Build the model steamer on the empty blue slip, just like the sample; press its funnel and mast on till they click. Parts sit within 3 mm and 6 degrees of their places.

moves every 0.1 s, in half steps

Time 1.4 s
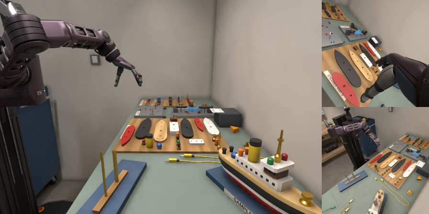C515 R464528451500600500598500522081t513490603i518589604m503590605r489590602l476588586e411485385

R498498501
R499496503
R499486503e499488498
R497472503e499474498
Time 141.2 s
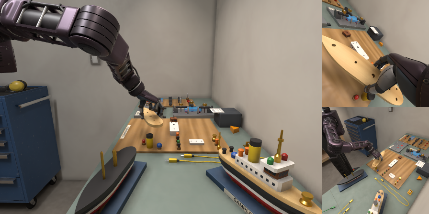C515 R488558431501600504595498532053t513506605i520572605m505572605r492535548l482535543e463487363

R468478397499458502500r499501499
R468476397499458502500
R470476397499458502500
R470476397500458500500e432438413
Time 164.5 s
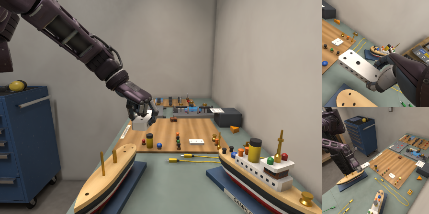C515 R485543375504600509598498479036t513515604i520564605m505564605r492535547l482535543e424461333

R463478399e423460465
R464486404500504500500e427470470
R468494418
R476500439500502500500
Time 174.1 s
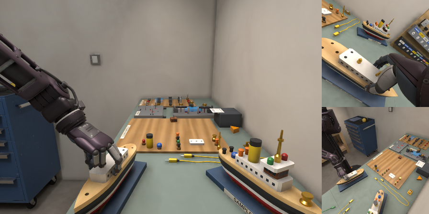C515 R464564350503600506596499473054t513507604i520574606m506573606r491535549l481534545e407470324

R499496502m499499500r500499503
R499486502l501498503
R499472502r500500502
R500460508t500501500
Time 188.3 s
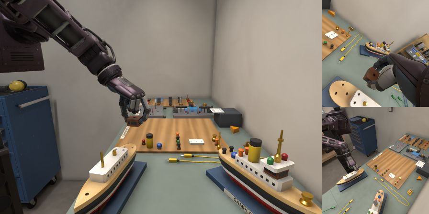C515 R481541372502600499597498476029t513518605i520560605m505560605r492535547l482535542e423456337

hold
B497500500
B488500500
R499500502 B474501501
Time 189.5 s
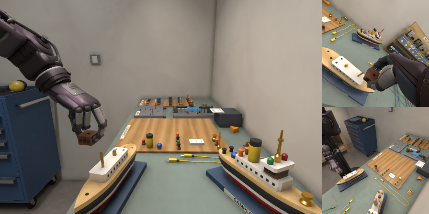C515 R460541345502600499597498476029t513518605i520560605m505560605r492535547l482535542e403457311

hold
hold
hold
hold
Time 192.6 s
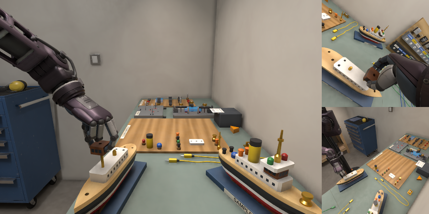C515 R464549349500600500597500475029t513518605i520560605m505560605r492535547l482535542e410462312

R500502500
R503502503
R501502504
hold
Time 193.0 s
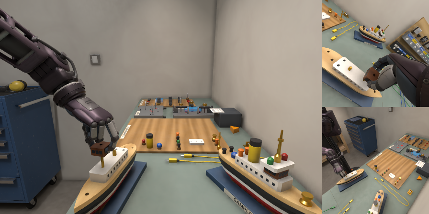C515 R465549348500600500597500475029t513518605i520560605m505560605r492535547l482535542e411462312

R497500503
hold
hold
R499514504
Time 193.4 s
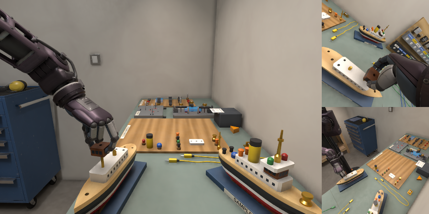C515 R465549348500600500597500475029t513519605i520560605m505560605r492535547l482535542e411462312

R499526504
R499534504
R499534504
R497528503
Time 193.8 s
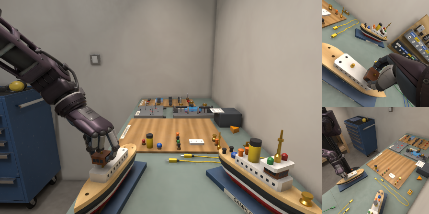C515 R465555349500600500597500475029t513519605i520560605m505560605r492535547l482535542e413466313

R499520504
R499512504
hold
hold
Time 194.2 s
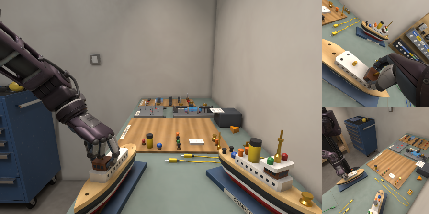C515 R465558349500600500597500475029t512519604i520560605m505560605r492535547l482535542e415468314

hold
Rt501511498i499494499m501495499
Rt501500500i500499500m500499500
Rt500498500i500502500m500502500
Rt500496500i500504500m499504500
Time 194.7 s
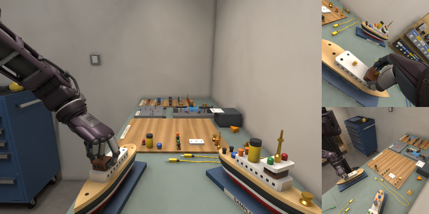C515 R465558349500600500597500475033t512517605i520562605m505562605r492535547l482535542e415467314

Rt500490500i500510500m500510500r500500501l500500501
R499500502t500482500i500518500m500519500r500499505l500498504
Rt500485500i500514500m500514500r500499504l500499503
Rt500491500l501499505
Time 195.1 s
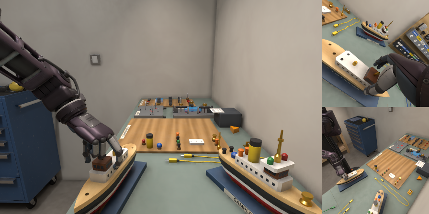C515 R465558349500600500597500475065t512501605i520578606m505579606r492534551l482534546e415468314

Rr500500502
Rl501499503
R499492502t500501500l500499502
R499478502r500500502
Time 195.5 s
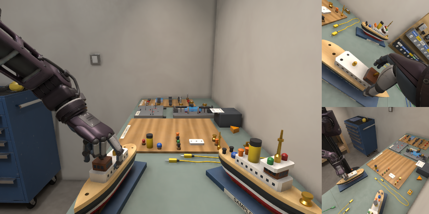C515 R465557349500600500597500475067t512500605i520579605m505579605r492534553l482533549e415467314

R502468507l500500501
R508466515
R521470529500498500500r499500502
R535476544500496500500
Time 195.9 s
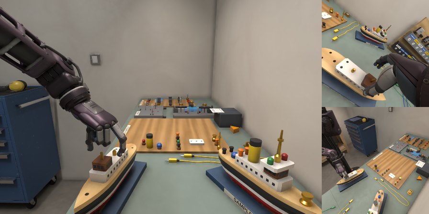C515 R467551352500600500597500475066t512500605i520579605m505579605r492534555l482533550e414464314

R550480558500494500500
R557482569500494500500
R560480572500494500500
R560480574501494498500
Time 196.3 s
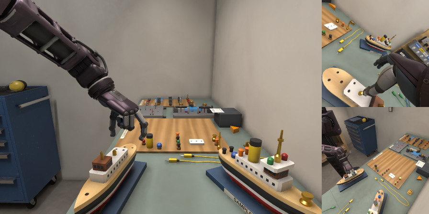C515 R479547365499600500598501479066t512500605i520579605m505579605r491534556l482533550e425466319

R560478572499494498500
R560478572
R560478572500496500500
R560480572501494498500
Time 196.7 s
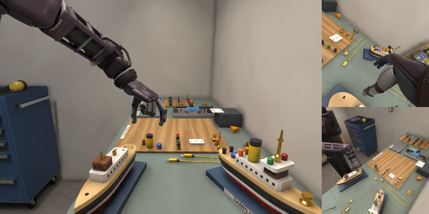C515 R491543379500600500598500483066t512500605i520579605m505579605r491534556l482533550e435471328

R560480572501494498500
R558478571501494498500
R558478571501494498500
R560478572501494498500
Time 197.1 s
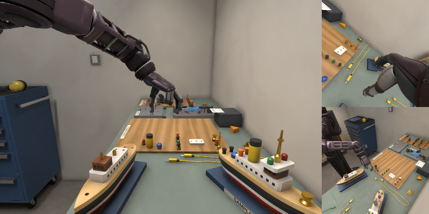C515 R504539393500600500599500487066t512500605i520579605m505579605r491534556l482533550e444475339

R560478572499494498500
R560478572498494499500
R558480571500494500500e535510573
R558478571501494498500e533502578
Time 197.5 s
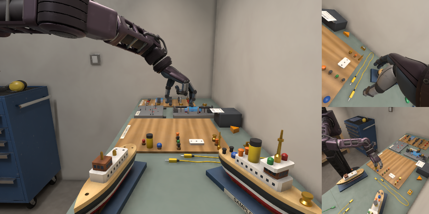C515 R516536407500600500600500491066t512500605i520579605m505579605r491534556l482533550e452478353

R559478569501494496500e528504581
R559478569499494498500
R557480569499494498500
R557480569501494498500
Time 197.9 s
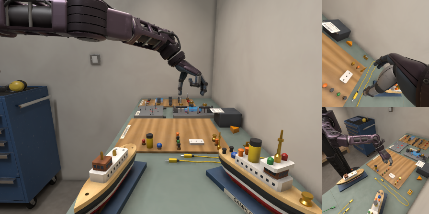C515 R528531421501600500600499495066t512500605i520579605m505579605r491534556l482533550e457479370

R549482560501496498500
R537486546501496498500
R521490527
R507494510
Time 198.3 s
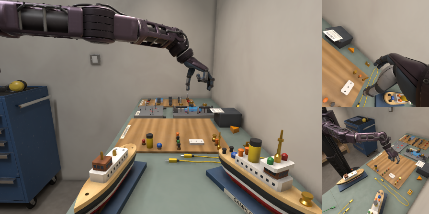C515 R536529429501600500600499497066t512500605i520579605m505579605r491534556l482533550e458480386

hold
hold
hold
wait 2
R497498497
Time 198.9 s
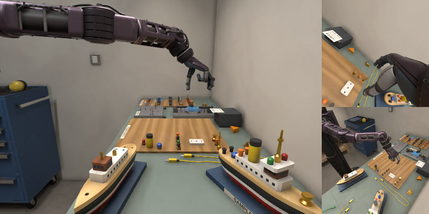C515 R536529429502600500600498497066t512500605i520579605m505579605r491534556l482533550e458480387

R495498496
R495498496
hold
hold
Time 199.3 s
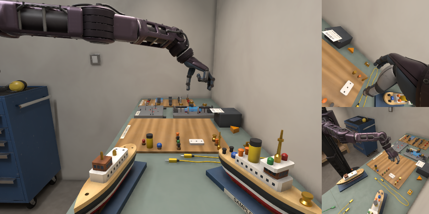C515 R535529429502600500600498497066t512500605i520579605m505579605r491534556l482533550e458480386

hold
R496500501
R496508501e501508502
R496522499e500522500
R498534499e499536502
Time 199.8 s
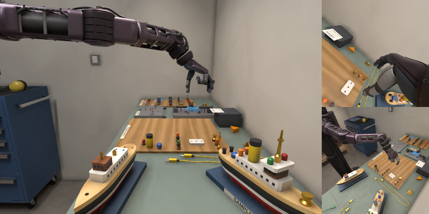C515 R535532429502600500600498497066t512500605i520579605m505579605r491534556l482533550e458481386

R498548499e499544502
R498554501e499550504
R496546501e500548500
R496544499e500548500
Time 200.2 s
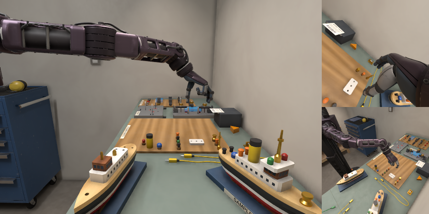C515 R535543429501600500600499497066t512500605i520579605m505579605r491534556l482533550e458491387

R496542499e500546500
R496540499e500544500
R496536499e502542501
R498538499e500542500
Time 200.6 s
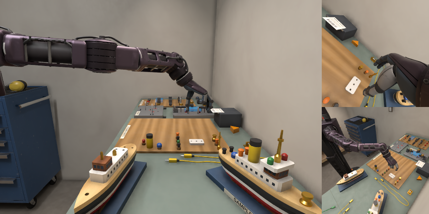C515 R535551429501600500600499497066t512500605i520579605m505579605r491534556l482533550e458499386

R498542499e499546502
R498540501e499542502
R496542499e500544500
R496538499e500542500
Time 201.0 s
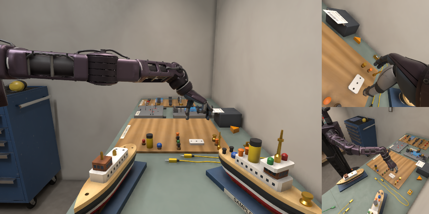C515 R535560429501600500600499497066t512500605i520579605m505579605r491534556l482533550e458508387

R496534499e500536500
R496532499e502534501
R496530501e502538501
R498524499e500534500
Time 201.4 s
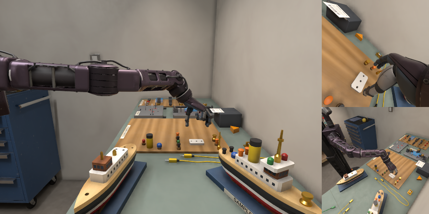C515 R535567429501600500600499497066t512500605i520579605m505579605r491534556l482533550e458515386

Re500518500
hold
hold
R496498501
hold
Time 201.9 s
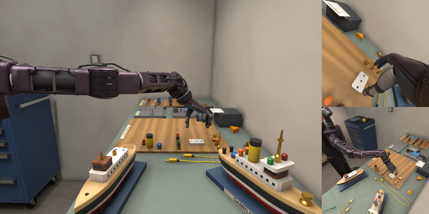C515 R535567429502600500600498497066t512500605i520579605m505579605r491534556l482533550e458518386

hold
R496518501
R496538501
R496548501
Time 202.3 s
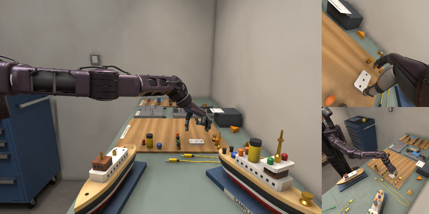C515 R535572429501600500600499497066t512500605i520579605m505579605r491534556l482533550e458519387

R498542499
R498526499
hold
hold
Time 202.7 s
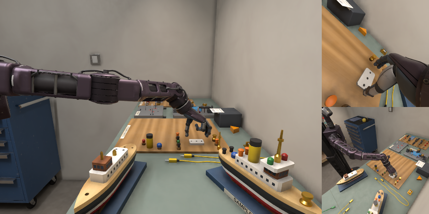C515 R535577429502600500600498497066t512500605i520579605m505579605r491534556l482533550e458522388

hold
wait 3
R496510501
R496520501500502500500
R496526501
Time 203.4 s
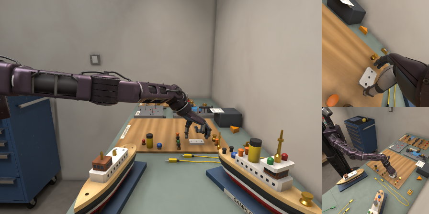C515 R535580429501600500600499497066t512500605i520579605m505579605r491534556l482533550e457523389

R496524499
R496522499
R498518499
hold
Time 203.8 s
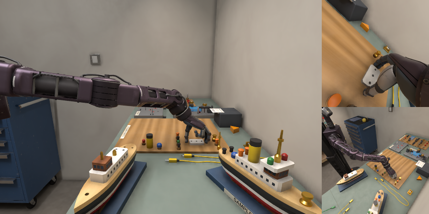C515 R535584429501600500600499497066t512500605i520579605m505579605r491534556l482533550e457526390

hold
hold
Rt501506501i500497501m500496500r500500499l500500499
Rt501513501i499493501m500493500r500500497l500500498
Rt501518500i499491500m500491499l501500498
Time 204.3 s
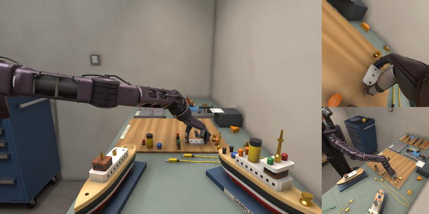C515 R535584429501600500600499497057t513505606i520574606m505574605r491534554l482533549e457526391

Rt501517499i499493500m500493499l501500498
Rt501515498i500494499m500494499r500500498l501501498
Ri500492499m500493499r500500498
R498492499t500516498i500491499m500492499r500500498l500500498
